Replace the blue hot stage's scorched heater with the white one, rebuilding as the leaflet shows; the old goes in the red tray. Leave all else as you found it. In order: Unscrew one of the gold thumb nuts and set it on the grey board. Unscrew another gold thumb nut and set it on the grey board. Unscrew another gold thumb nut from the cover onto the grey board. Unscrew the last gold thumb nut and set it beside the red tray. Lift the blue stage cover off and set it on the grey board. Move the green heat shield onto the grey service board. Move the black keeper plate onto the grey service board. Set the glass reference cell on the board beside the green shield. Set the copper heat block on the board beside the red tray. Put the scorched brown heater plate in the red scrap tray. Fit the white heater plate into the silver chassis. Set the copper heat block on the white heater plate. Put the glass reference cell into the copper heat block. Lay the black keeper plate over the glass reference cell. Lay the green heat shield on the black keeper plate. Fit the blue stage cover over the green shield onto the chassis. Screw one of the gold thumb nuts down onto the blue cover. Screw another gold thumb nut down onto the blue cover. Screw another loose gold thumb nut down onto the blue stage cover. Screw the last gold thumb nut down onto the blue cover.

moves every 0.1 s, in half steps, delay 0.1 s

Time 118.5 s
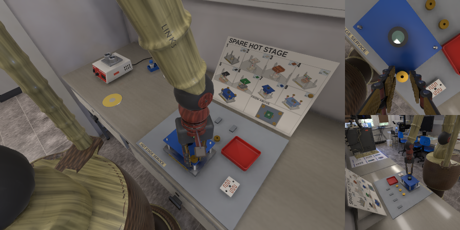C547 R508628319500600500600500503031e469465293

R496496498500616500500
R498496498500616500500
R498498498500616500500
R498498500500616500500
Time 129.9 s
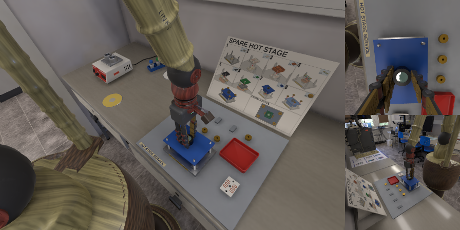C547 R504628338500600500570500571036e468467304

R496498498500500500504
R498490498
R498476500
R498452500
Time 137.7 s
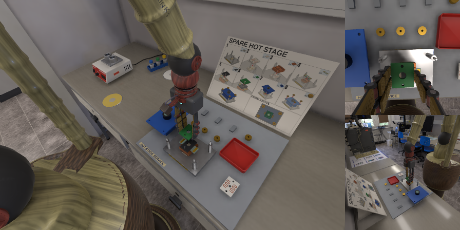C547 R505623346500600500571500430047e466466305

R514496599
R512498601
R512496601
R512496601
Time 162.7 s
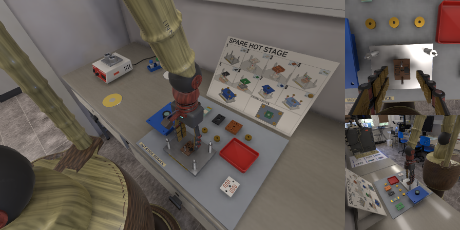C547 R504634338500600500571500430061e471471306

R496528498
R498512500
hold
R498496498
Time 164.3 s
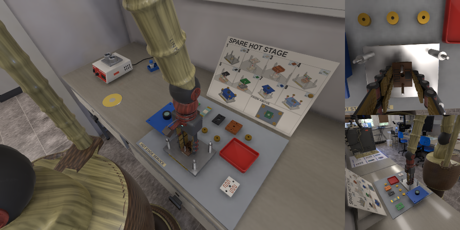C547 R504641338500600500571500430041e474476310

R498480498
R498462498
R498442498
R504430498
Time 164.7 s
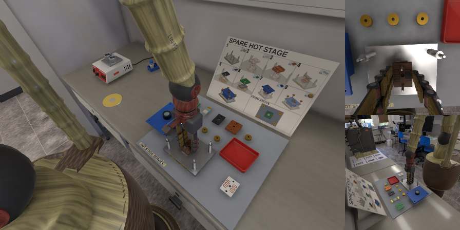C547 R504638338501600500571500430041e472473308

R514434495
R531446493
R547466490
R565480487
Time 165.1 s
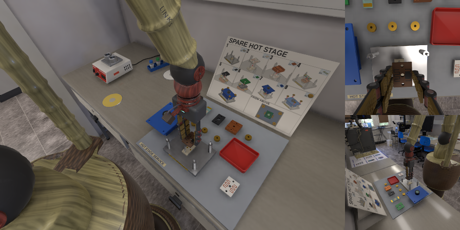C547 R507625337501600500571500430041e467466301

R584490485500500500500
R596494482
R600498480
R598502480
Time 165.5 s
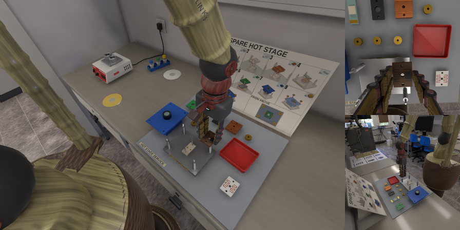C547 R525622335499600500571501430041e476468299

R588510483
R571524486
R551542488
R533554493
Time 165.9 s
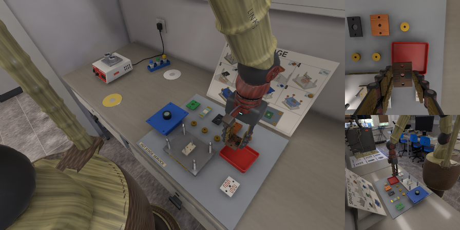C547 R545626331499600500571501430041e488475299

R516554495
R504544498
R498522500
hold
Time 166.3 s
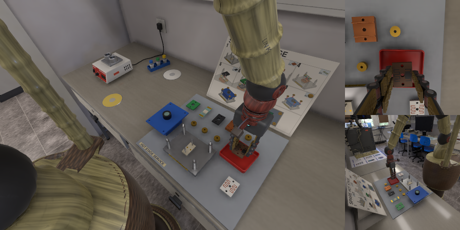C547 R551637331500600500571500430041e496483302

hold
hold
R498510500
R498526500
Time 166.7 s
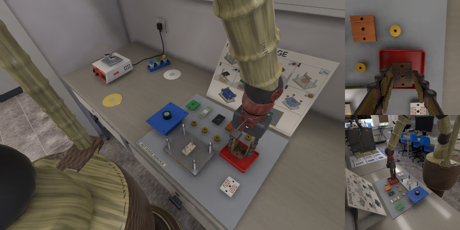C547 R550638331500600500571500430041e496483302

R496532500
R496526500
R496516500
R496510498
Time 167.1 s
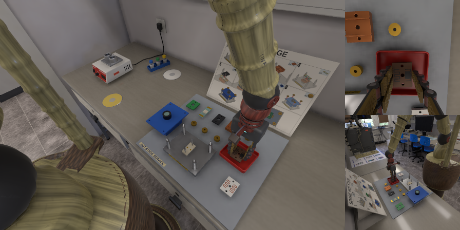C547 R550645331500600500571500430041e499488304

R496504498
hold
hold
R498496500500500500511
hold
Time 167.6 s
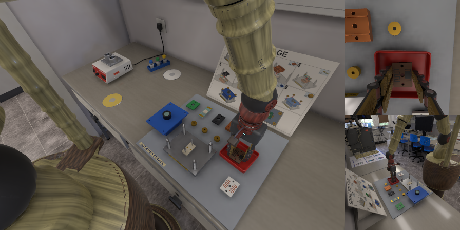C547 R550647331500600500571500430041e500489304

hold
R498496498
hold
hold
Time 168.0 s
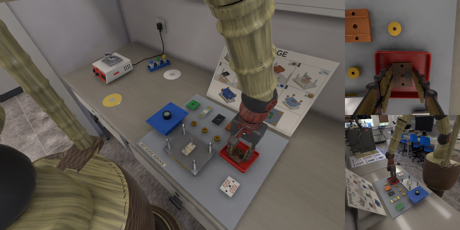C547 R550647331500600500571500430046e500489304

hold
hold
R498494498
R498474498
R496456496
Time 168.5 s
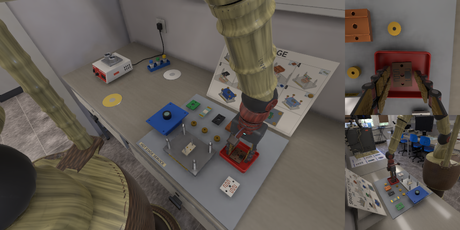C547 R550646331500600500571500430052e500489304

R491454487
R486466475
R476480454
R465492435
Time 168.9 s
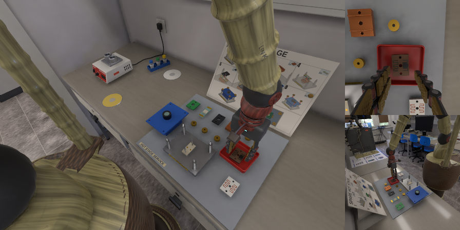C547 R548638327500600500571500430052e496483301

R457496418
R453496412
R457496420
R465500437
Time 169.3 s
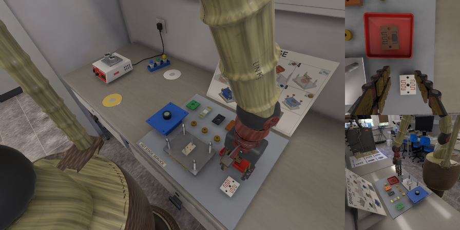C547 R539638309500600501571500430052e492478292

R479508460
R488514479
R495510492
hold
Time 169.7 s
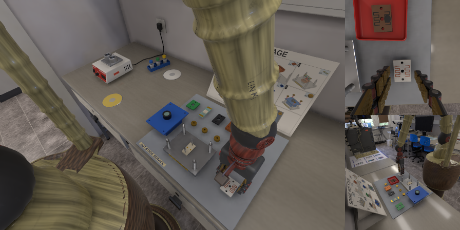C547 R536640302500600500571500430052e491477287

hold
R496496498500502500500
hold
R498498500500500500500
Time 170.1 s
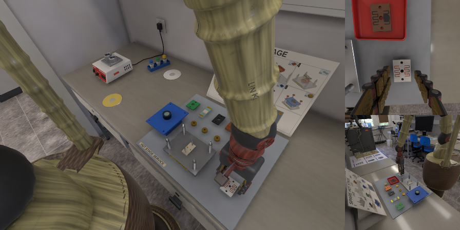C547 R536640302500600500571500429052e491477287

R500508502
R500520502
R498526502
R498522500
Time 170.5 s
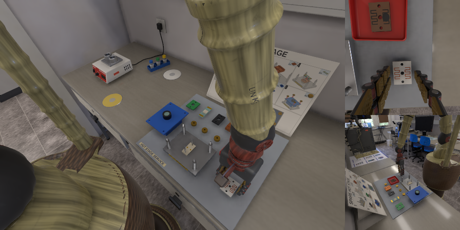C547 R536644302500600500571500429052e493479288

R498510500
hold
R496496498
hold
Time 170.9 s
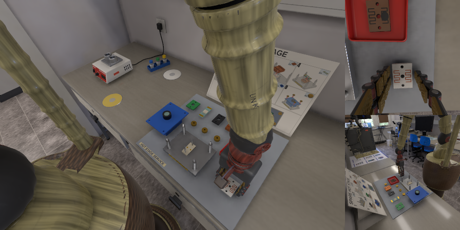C547 R536646302500600500571500429052e495482289

R498498498500500500485
hold
R498496500
hold
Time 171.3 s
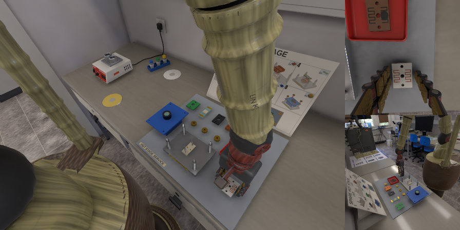C547 R536646302500600500571500429052e495482289

hold
hold
hold
hold
